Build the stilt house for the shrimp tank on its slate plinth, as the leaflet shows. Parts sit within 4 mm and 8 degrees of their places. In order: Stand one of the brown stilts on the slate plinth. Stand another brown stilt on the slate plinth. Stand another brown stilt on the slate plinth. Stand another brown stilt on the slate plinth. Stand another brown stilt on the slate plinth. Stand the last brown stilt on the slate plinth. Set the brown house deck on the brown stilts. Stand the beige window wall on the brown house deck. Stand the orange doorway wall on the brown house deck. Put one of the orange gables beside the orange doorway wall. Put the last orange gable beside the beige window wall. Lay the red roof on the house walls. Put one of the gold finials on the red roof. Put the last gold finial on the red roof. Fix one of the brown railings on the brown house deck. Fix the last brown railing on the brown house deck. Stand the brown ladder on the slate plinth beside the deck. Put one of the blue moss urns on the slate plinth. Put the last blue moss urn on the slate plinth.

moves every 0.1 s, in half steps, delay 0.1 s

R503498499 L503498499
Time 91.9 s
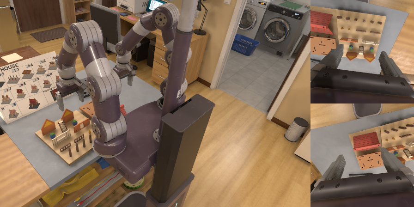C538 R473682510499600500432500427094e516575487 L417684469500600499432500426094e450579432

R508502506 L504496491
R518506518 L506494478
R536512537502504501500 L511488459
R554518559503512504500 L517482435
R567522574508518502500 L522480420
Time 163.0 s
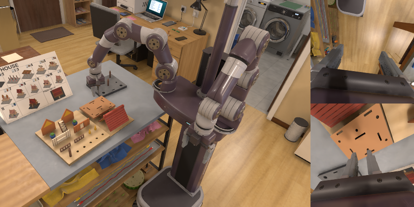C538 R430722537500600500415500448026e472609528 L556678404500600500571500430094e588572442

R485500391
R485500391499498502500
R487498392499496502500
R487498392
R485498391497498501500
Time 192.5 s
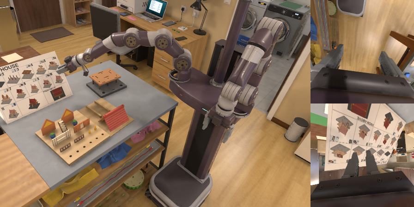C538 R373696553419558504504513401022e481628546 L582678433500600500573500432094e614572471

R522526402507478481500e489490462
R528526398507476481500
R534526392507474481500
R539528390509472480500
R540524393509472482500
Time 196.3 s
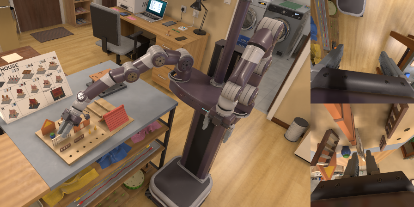C538 R398735467454570446577500436022e482662519 L582678433500600500573500432094e614573471

hold
hold
hold
hold
R504490502
R504482502
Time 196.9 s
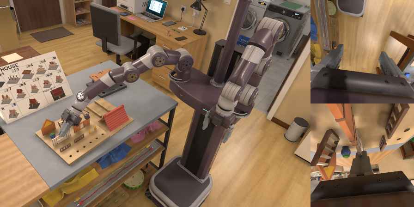C538 R398734467455570445577500436004e482661519 L582678433500600500573500432094e614573471

R502474501
R502470501
R504466502
R505462503
R512448508
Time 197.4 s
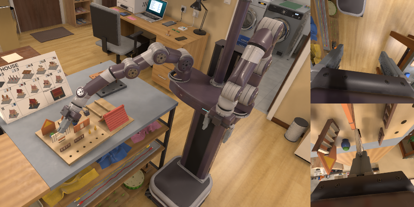C538 R398726468455570445577500436004e483654520 L582678433500600500573500432094e614573471

R523434517
R536418531
R546414542502502496500
R551438566511506490500
R552472587520508485500
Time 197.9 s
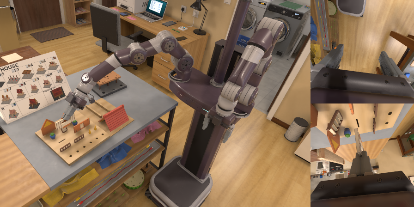C538 R407708478455573449576501435004e491631525 L582678433500600500573500432094e614573471

R545502597526512482500
R539522600530514479500
R535528608531516481500
R531520612531518486500
R523508595526516492500
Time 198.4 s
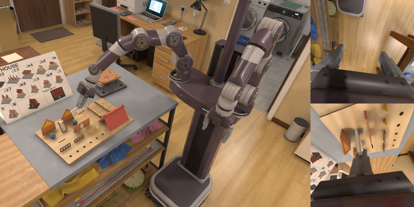C538 R417712505463589475567507426004e492617531 L582679433500600500573500432094e614573471

R514500573522512500500
R508496563521510503500
R507494565518510504500
R512488583513514506500
R514478602506516510500
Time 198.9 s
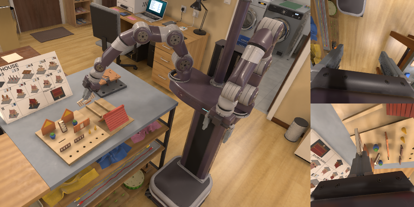C538 R419711525459591494558521421004e494611536 L582679432500600500573500432094e614573471

R514472611505514513500
R508466614507512519500
R488464609509510524500
R471464608509510527500
R461462610510512529500
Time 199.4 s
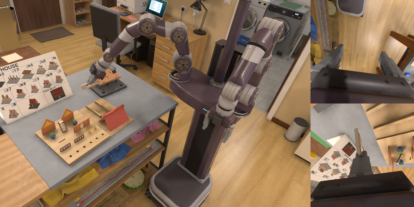C538 R419704551445583503546533418004e499606545 L582678433500600500573500432094e614573471

R460460612512512530500
R464458613514512531500
R470454610512510530500
R478460580505506527500
R484468548497500521500
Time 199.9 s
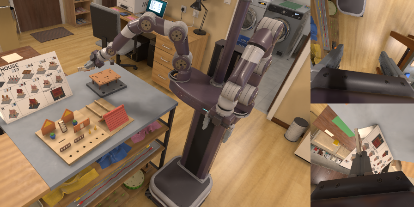C538 R409693579426565516527551418004e500607556 L582678433500600500573500432094e614573471

R488472530493498519500
R490472526491494518500
R492472521484488519500
R498472513478482518500
R507480508473476514500
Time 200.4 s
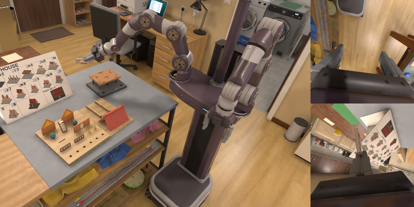C538 R406686586415552505524547415004e500606564 L582678433500600500573500432094e614573471

R514488504472474507500
R514500509475472501500
R513510515477470498500
R522522524478470490500
R533534533482472482500
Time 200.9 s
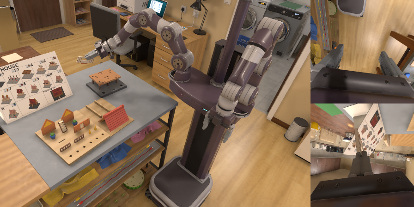C538 R409687590418548468548524416004e498611581 L582678433500600500573500432094e614573471

R545546546487474476500
R553554556493478472500
R558558569499482469500
R554558577504486469500
R537556582506492474500
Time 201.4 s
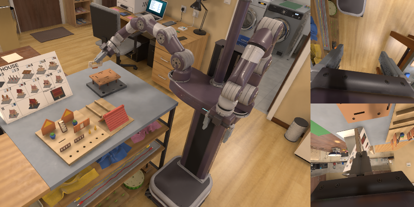C538 R423702607442564450567504426004e498626596 L582678433500600500573500432094e614573471

R513552579507496481500
R502546552504498491500
R498536519
R496518503
hold
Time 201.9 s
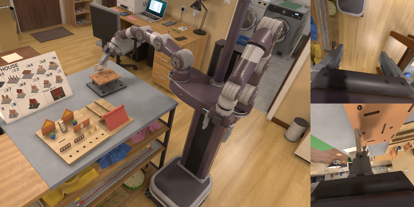C538 R425713619449570450569499428004e497643602 L582678433500600500573500432094e614573471

hold
hold
hold
hold
R500498496
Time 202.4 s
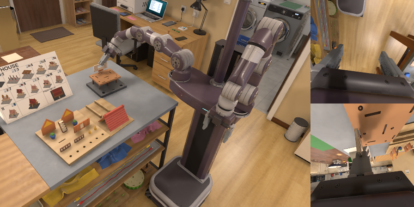C538 R424713619448570451569500428004e497643602 L582678433500600500573500432094e614573471

hold
R502496496
hold
hold
hold
R502504496
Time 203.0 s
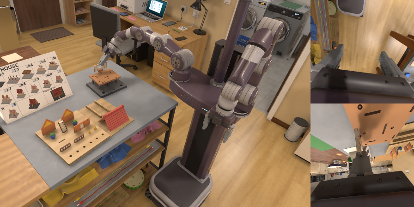C538 R424713618448570451569500428004e497643601 L582678433500600500573500432094e614573471

R502510496503500499500
R502510496
R501506498
R503508499
R503510499
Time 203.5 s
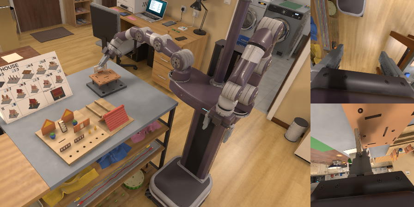C538 R424716618449571451569500428004e497645601 L582678433500600500573500432094e614573471

R503512499
R501512498
R501508498
hold
hold
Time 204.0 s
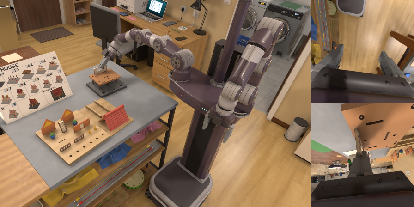C538 R424719618449571451569500428004e497647601 L582678433500600500573500432094e614573471

R501500498500500500516
hold
hold
R504496497
R505490498
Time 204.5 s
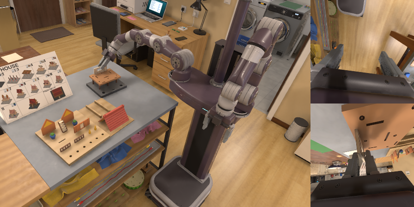C538 R424719618449571451569500428020e497648601 L582678433500600500573500432094e614573471

R505484503
R508474506
R512464508
R510452507
R504434502499500502500
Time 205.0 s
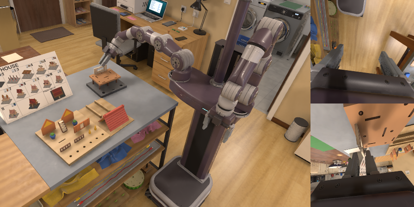C538 R426712620448571451569500427020e498641602 L582678433500600500573500432094e614573471

R483422494500500509500
R455418483501502521500
R432424475501506531500
R423436475499508535500
R419444475500508538500
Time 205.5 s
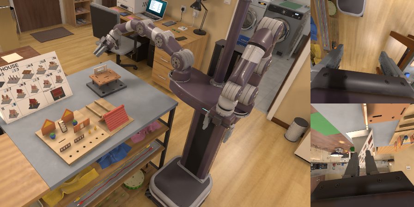C538 R415693617436561454565512425020e498632599 L582678433500600500573500432094e614573471

R423444477502510538500
R426442478504512537500
R431440483505514536500
R433440484505516536500
R435442487506518534500
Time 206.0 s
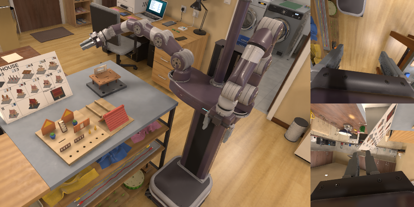C538 R394678611415537463550535420020e493630593 L582678433500600500573500432094e614573471

R440444491509520533500
R443446493510522531500
R447448495511526527500
R451454497511528523500
R456462499513532519500
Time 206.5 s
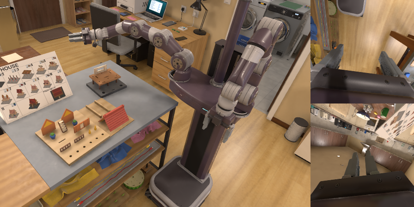C538 R377662609402512486518553417020e488629584 L582678433500600500573500432094e614573471

R461474497514534513500
R467490491514534504500
R474510485513536495500
R482530472511532485500
R488550450508524475500
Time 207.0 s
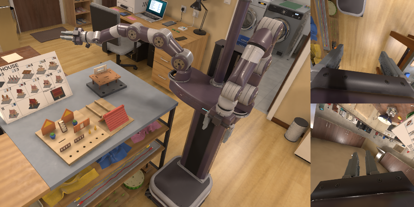C538 R368661607402509515494563422020e485629574 L582678433500600500573500432094e614573471

R493560430506514469500
R499564413503504466500
R504560402498494468500e493504455
R508554400494488471500e495500460
R512552400491488472500e494498462
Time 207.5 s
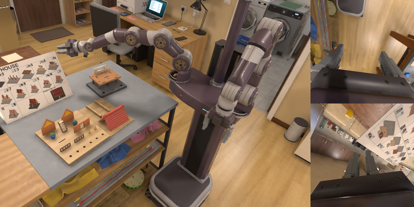C538 R366678586409536520508564424020e482631560 L582679433500600500573500432094e614573471

R517548399491488473500e500510462 Le500496500
R523548396491488473500e501510461
R527546396491488473500e498500462
R532546396491488472500e498496462
R536542400493488472500e497494463
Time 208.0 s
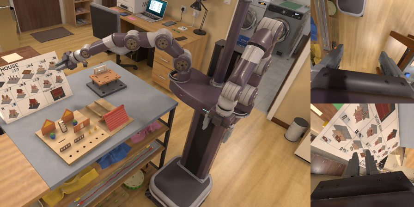C538 R372693555421561505534551421020e482631548 L582678433500600500573500432094e614573471

R544544403493490472500e497488463 Le497498496
R551544407492490470500e499492464
R557544408495490469500e502498463
R560538411496490471500e503498461
R565540414498490471500e503496461 Le499500497
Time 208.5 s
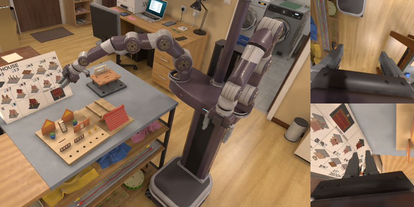C538 R385705529441580495553535423020e482629537 L582678433500600500573500432094e613572471

R568538417498490471500
R571534416497488470500
R573530415494486471500
R578528415491486472500
R581524417491486472500
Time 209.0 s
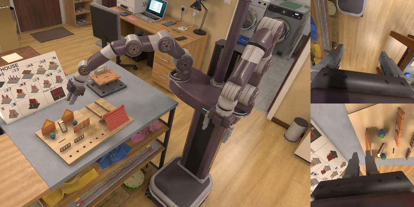C538 R402715508463592488567518428020e483628529 L582678433500600500573500432094e614572471

R575532427494484475500
R564550440495486478500
R545558457496490485500
R523550480497496492500
R506530496
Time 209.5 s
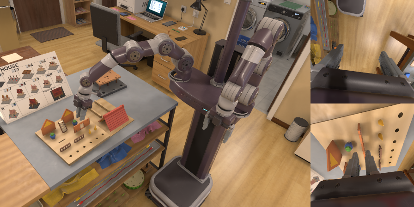C538 R418727492483597481577501436020e484633521 L582678433500600500573500432094e614572471

hold
R503500504
hold
hold
hold
hold
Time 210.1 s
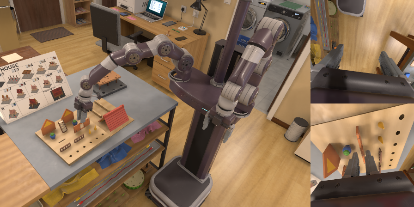C538 R418730492483597480577500436020e483636521 L582678433500600500573500432094e614572471

hold
R504496502
hold
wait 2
R502516501500498500500
R500532500
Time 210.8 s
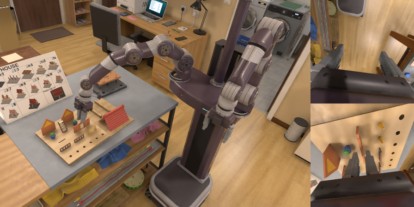C538 R418730492483597480577500436020e483636521 L582678433500600500573500432094e614572471

R500534500
R503526499
R503514499
hold
hold
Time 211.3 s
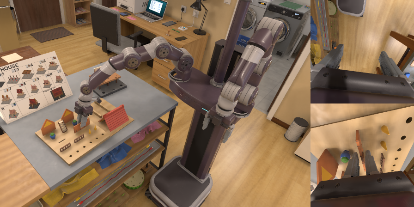C538 R418737492484597480577500437020e482642521 L582678433500600500573500432094e614572471

hold
R502498501499500502480
hold
hold
hold
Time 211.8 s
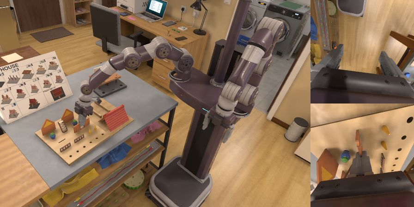C538 R418737492483596480577500436004e482642521 L582678433500600500573500432094e614572471

R504496502
R504490502501500498500
R502482501
R502476501501500498500
R502470501
R502464501
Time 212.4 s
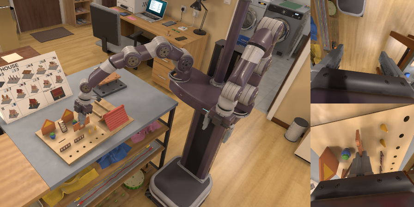C538 R418734492484597480577500437004e482640521 L582678433500600500573500432094e614572471

R503462504
R506458520
R511456547
R515460576500502500500
R519468600
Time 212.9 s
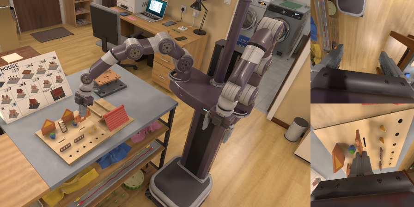C538 R419724499484597480577500436004e484631524 L582679432500600500573500432094e614572471

R519476609501504498500
R521482610501504498500
R519484609501504498500
R518484611
R520484611500504500500
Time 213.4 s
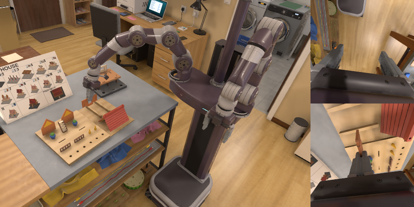C538 R424718531484597480575499434004e488619543 L582678433500600500573500432094e613572471

R522484612
R520484611502504501500
R520484611
R520484611501502498500
R520484611501504498500
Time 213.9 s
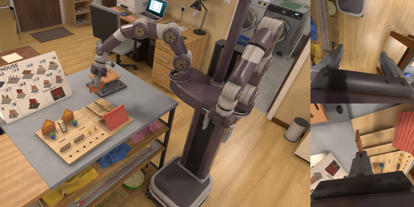C538 R429714558483597481573499432004e492616556 L582678433500600500573500432094e613572471

R518486611
R518484611502504501500
R518486611
R519488609500504500500
R518500606e501516558 Le500502500
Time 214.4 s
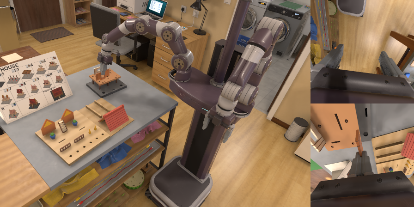C538 R433711588482597481571499429004e495617571 L582678433500600500573500432094e613572471

R516510596503504499500e498522555
R511524561e497528534
R506530525e495526515
R503520504e496516505
R503506499e499506502
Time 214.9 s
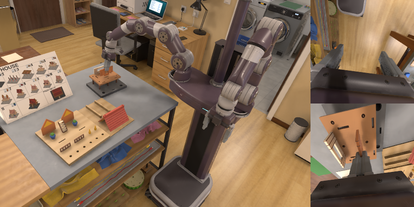C538 R436716605482597482569499428004e495623582 L582678433500600500573500432094e614573471

Re499502502
hold
R500498500499500502500
R499502502
R499508502498500504500
